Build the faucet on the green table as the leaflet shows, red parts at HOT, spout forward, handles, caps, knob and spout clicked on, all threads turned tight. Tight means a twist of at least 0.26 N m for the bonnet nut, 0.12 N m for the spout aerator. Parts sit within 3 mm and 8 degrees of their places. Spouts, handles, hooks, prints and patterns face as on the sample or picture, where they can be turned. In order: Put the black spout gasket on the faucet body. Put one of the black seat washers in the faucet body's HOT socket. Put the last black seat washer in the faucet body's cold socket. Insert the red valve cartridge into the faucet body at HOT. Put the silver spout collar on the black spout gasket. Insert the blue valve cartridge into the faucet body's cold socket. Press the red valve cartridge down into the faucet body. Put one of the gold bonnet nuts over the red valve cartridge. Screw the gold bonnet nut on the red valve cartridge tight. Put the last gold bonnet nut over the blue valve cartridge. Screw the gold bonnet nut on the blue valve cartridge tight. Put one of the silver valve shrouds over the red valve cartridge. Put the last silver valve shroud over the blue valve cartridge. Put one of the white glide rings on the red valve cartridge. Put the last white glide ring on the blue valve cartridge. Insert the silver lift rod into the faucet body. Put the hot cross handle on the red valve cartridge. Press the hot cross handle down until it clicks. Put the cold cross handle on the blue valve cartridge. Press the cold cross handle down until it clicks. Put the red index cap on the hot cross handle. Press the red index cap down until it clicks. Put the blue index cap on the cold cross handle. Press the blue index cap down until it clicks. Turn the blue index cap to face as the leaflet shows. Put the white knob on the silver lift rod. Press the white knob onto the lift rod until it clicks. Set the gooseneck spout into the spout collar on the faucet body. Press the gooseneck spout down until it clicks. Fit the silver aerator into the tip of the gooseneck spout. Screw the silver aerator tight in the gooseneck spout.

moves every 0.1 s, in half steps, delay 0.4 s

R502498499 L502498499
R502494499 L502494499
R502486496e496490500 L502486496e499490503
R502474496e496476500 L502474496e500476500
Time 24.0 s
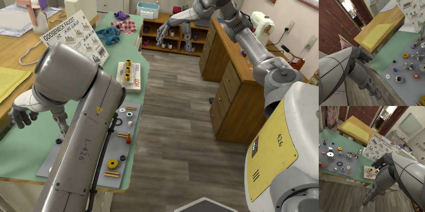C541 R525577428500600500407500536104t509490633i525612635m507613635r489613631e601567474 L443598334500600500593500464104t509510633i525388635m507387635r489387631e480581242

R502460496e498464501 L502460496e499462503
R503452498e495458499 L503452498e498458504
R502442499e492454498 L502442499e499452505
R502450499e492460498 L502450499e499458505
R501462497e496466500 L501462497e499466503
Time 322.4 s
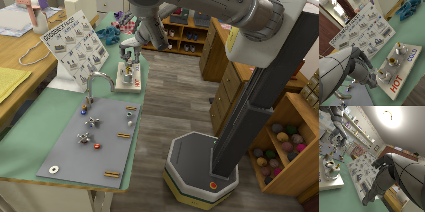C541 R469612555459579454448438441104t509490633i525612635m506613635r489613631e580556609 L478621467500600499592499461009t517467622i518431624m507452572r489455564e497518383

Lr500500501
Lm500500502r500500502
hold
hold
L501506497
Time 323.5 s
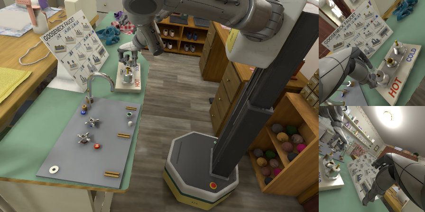C541 R469612555459579454448438441104t509490633i525612635m506613635r489613631e580556609 L477627469501600500591499459009t517467622i518431624m507452573r489455565e495524385

L502504499
L502504499
L501504497
L501506497
L501506497
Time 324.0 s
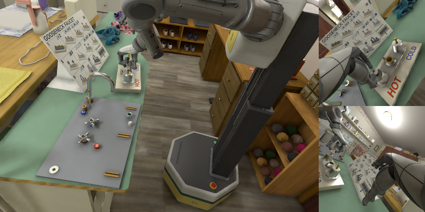C541 R469612555459579454448438441104t509490633i525612635m506613635r489613631e580556609 L477630468500600500591500459009t517467622i518431624m507452573r489455565e494528385

hold
hold
hold
L503510498
L503520498e496516509
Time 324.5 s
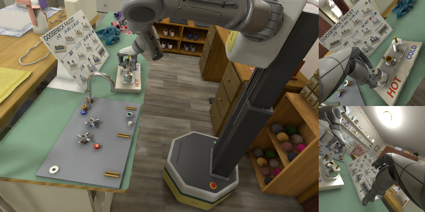C541 R469612555459579454448438441104t509490633i525612635m506613635r489613631e580556609 L477632468500600500591500459009t517467622i518431624m507452573r489455565e494529385

L502522499e495514512
L502516499
L502510499
hold
hold
Lt500497499i501503498m500500501
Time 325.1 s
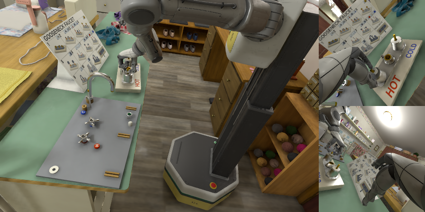C541 R469612555459579454448438441104t509490633i525612635m506613635r489613631e580556609 L477635468500600500591500459009t517467622i518431624m507452573r489455565e494531387

Lt500499500i500501500
Lt500501500i500499500m500500499
Lm500500499
Lt500502500i500499500
Lt499504500i499497500m500501503r500501503
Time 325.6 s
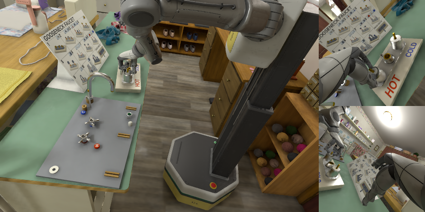C541 R469612555459579454448438441104t509490633i525612635m506613635r489613631e580556609 L477637468500600500591500459009t517467622i518431624m507452573r489455565e493533387

L502498496t499507500i499494500m500501505r500501504
Lt499508500i499492500m500500506r500501505
L501498497m500500504
Li500498499r500500502
Lm500500501r500500501
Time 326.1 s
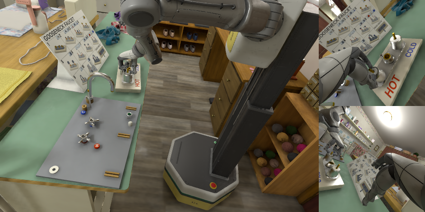C541 R469612555459579454448438441104t509490633i525612635m506613635r489613631e580556609 L477637469500600500591500459012t516469622i518429624m507452573r489455565e493533387

Lm500500501
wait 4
L502494499
L503476498
L501454495
L498432485e512442481
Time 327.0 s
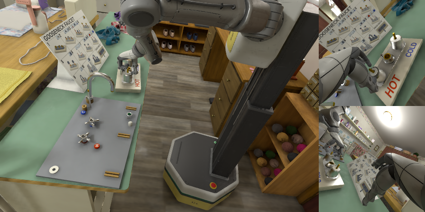C541 R469612555459579454448438441104t509490633i525612635m506613635r489613631e580556609 L477637468500600500591500459023t515477622i517422623m507453580r489456571e493533387

L492418470e521428472
L479426436500496500500e532434440
L469442402500492500500e545456409
L463456385500490500500e554482390
L459460378500490500500
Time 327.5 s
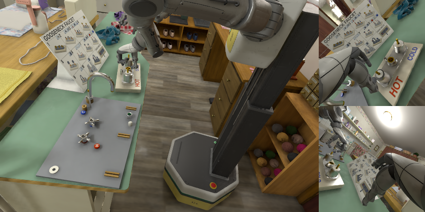C541 R469612555459579454448438441104t509490633i525612635m506613635r489613631e580556609 L476626467500600500591500459023t515477622i517422623m507453580r489456571e495525384

L459464378500490500500e566490402
L460468380498490501500e565494414
L460474380498490501500e563492429
L460482380500490500500e561500437
L459492378500490500500e556508445
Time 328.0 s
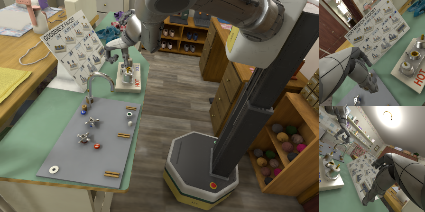C541 R469612555459579454448438441104t509490633i525612635m506613635r489613631e580556609 L466612439500600501594500466023t515477622i517422623m507453580r489456571e508514359

L458500376498490501500
L459508378498490501500
L459518378500488500500
L460526382500490500500
L461534384498490501500
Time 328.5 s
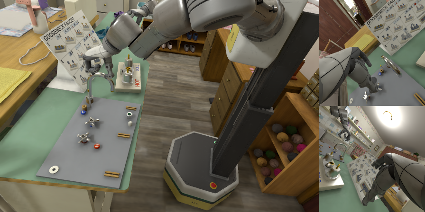C541 R469612555459579454448438441104t509490633i525612635m506613635r489613631e580556609 L455607406500600501597500475023t515477622i517422623m507453580r489456571e527514338

L462540386498490501500
L463546385498490501500
L463548388498490501500
L464550389499490503500
L465552396499490503500
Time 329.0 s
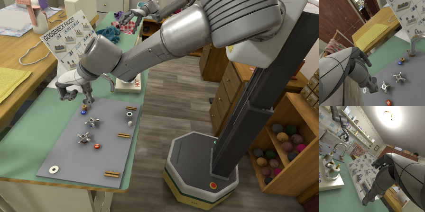C541 R469612555459579454448438441104t509490633i525612635m506613635r489613631e580556609 L443614374500600500599500484023t515477622i517422623m507453580r489456571e534517331

L468558405498490501500
L478564434
L490566467
L497556488
L502540499
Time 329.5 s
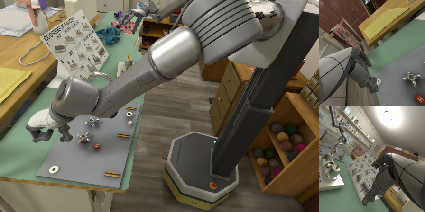C541 R469612555459579454448438441104t509490633i525612635m506613635r489613631e580556609 L433629344500600501600500493023t515477622i517422623m507453580r489456571e530524333

L504520502
hold
hold
hold
hold
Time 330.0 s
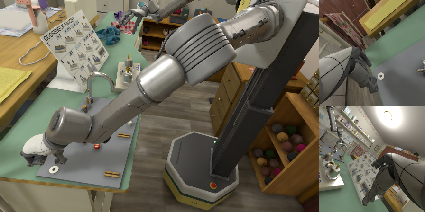C541 R469612555459579454448438441104t509490633i525612635m506613635r489613631e580556609 L430643337500600500600500494023t515477622i517422623m507453580r489456571e525537335

hold
L503498505
L504496507
hold
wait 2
L503518501
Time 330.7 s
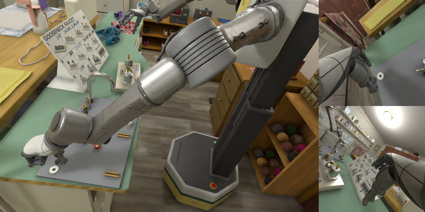C541 R469612555459579454448438441104t509490633i525612635m506613635r489613631e580556609 L430643337500600500600500494023t515477622i517422623m507453580r489456571e525539334

L503538501
L501550502
L501550502
L503540501
L505526501
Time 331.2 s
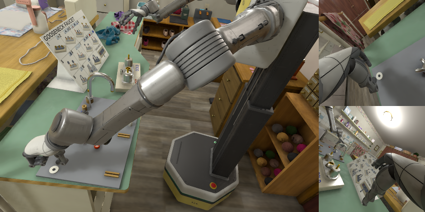C541 R469612555459579454448438441104t509490633i525612635m506613635r489613631e580556609 L430646337500600500600500494023t515477622i517422623m507453580r489456571e525540334

L504512500
hold
hold
Li500499501
Lt500498500i500501501
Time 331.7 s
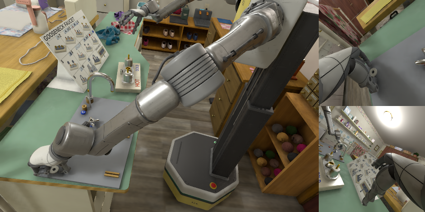C541 R469612555459579454448438441104t509490633i525612635m506613635r489613631e580556609 L430657337500600500600500494023t515477622i517422623m507453580r489456571e525551335

Lt501495500i501504501
L504500502
Lt501495500i501505500
Lt501495500i500505500
Lt501495500i500505500
Lt501495500i500504500
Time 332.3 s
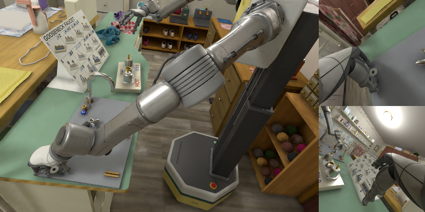C541 R469612555459579454448438441104t509490633i525612635m506613635r489613631e580556609 L430657337500600500600500494021t515475622i517423623m507453580r489456571e525552335

Lt501495500i501504500
Lt500498499i500502499
Lt500496498i501505498m500500497r500500497
hold
Lm500500496r500500497
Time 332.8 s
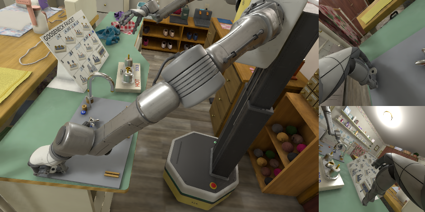C541 R469612555459579454448438441104t509490633i525612635m506613635r489613631e580556609 L430657337500600500600500494011t517468622i518429623m507453580r489456571e525552335

Lm500500497r500500497
Lm500500497r500500497
Lt500495499m500500497r500500497
hold
Lt500495499m500500497r500499498
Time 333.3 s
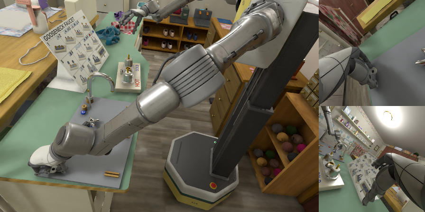C541 R469612555459579454448438441104t509490633i525612635m506613635r489613631e580556609 L430657337500600500600500494010t517467622i518430623m507453577r489456568e525552335

hold
hold
Lm500499499r499499499
hold
hold
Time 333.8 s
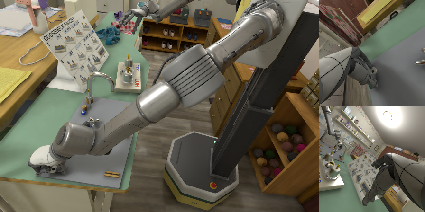C541 R469612555459579454448438441104t509490633i525612635m506613635r489613631e580556609 L430657337500600500600500494009t517467622i518430623m507453572r489456564e525552335

L503474501
L503448501
L504418502
L508400509
L516394535502504499500
L523402568502508499500
L530422600499510498500
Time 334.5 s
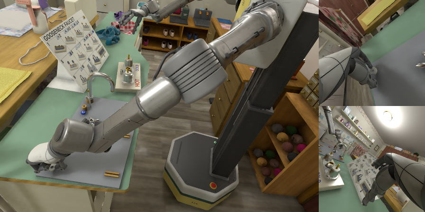C541 R468612555459579454448438441104t509490633i525612635m506613635r489613631e580556609 L430652337500600500600500494009t517467622i518430623m507452570r489454562e525547335

L534442622499512498500e510458501
L533452629502514499500
L535454628502514499500
L535452628502514499500
L535452628502512499500
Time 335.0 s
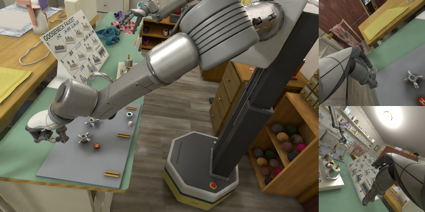C541 R469612555459579454448438441104t509490633i525612635m506613635r489613631e580556609 L434627350499600500599501490009t517467622i518430623m507452570r489454562e530526332

L533454629500514500500e473482525
L535460628499514498500e465482532
L533464629501514497500e459484537
L534472631502514499500e451492547
L534478631500514500500e444496555
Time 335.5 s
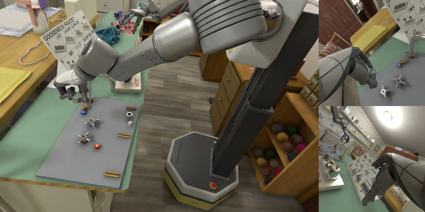C541 R469612555459579454448438441104t509490633i525612635m506613635r489613631e580556609 L443613388499600500597501477009t517467622i518430623m507452570r489454562e529519334

L537486631500514500500e442502559
L537496631502514499500e438508568
L534502631502514499500e435514579
L534510631500512500500e435516586
L534516631501512502500e437522594
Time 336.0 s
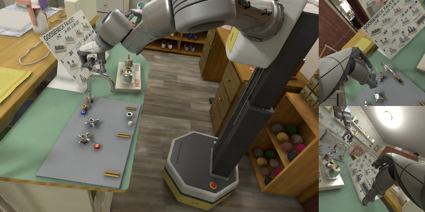C541 R469612555459579454448438441104t509490633i525612635m506613635r489613631e580556609 L451606419500600500594500466009t517467622i518430623m507452570r489454562e520517343

L535522628501514502500e443524600
L535524628502514499500
L535524628502514499500
L534526626501512502500e462534610
L533526624501512502500e470532612
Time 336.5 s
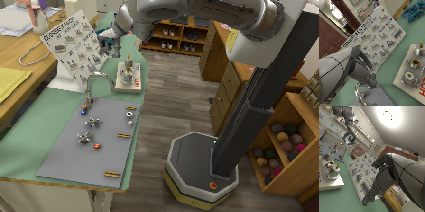C541 R469612555459579454448438441104t509490633i525612635m506613635r489613631e580556609 L460608455500600500589500455009t517467622i518430623m507452570r489454562e504520364

L532526620501512502500e479532612
L529524601503512501500e488532595
L523524579503510501500
L512528541
L504530511
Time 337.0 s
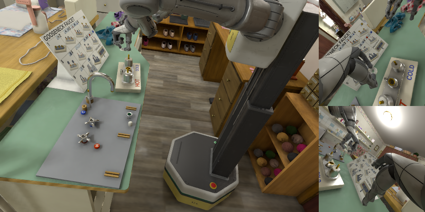C541 R469612555459579454448438441104t509490633i525612635m506613635r489613631e580556609 L469615490500600499583500444009t517467622i518430623m507452570r489454562e493528394

L501520497
L500506496
L501500497500500500500
hold
L502498496
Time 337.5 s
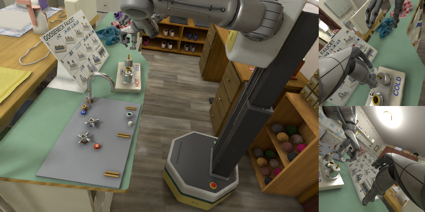C541 R469612555459579454448438441104t509490633i525612635m506613635r489613631e580556609 L474623508500600500579500439009t517467622i518430623m507452570r489454562e491536410

hold
L501500495
L502510492
L503520489
L501522490
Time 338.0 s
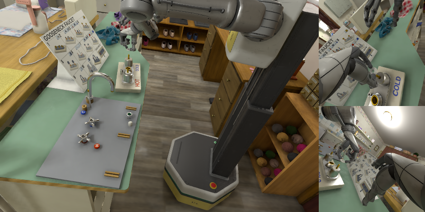C541 R469612555459579454448438441104t509490633i525612635m506613635r489613631e580556609 L474624508500600500579500439009t517467622i518430623m507452570r489454562e491537410

L501518495
L502514496
L501508497
L501504497
L502504499
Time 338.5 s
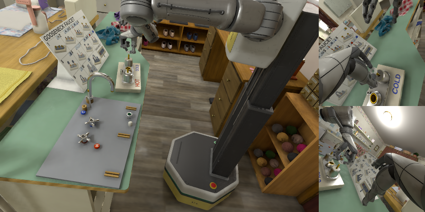C541 R469612555459579454448438441104t509490633i525612635m506613635r489613631e580556609 L474628507500600500579500439009t517467622i518430623m507452570r489454562e491540409

L502504499
L501504497e500502507
L502504496e500502504
L503504498e501504502
Le500506504
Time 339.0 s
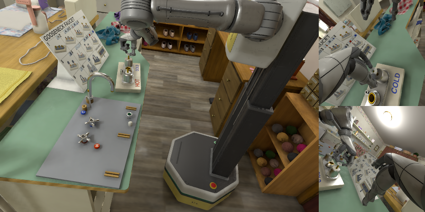C541 R469612555459579454448438441104t509490633i525612635m506613635r489613631e580556609 L474631507500600500579500439009t517467622i518430623m507452570r489454562e491542410

hold
L501498497
hold
hold
hold
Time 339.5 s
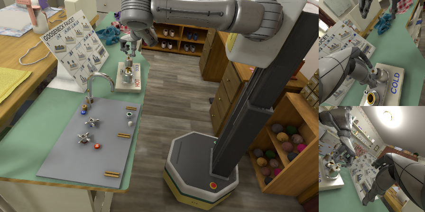C541 R469612555459579454448438441104t509490633i525612635m506613635r489613631e580556609 L474632507500600500579500439009t517467622i518430623m507452570r489454562e491543410

L501498495
L502500492
Li500504499
Lt501498500i500502500
Lm500500502r501500501
Li500503499r501501502
L501500497i501504499m500501502
L501510497m500501502r500500502
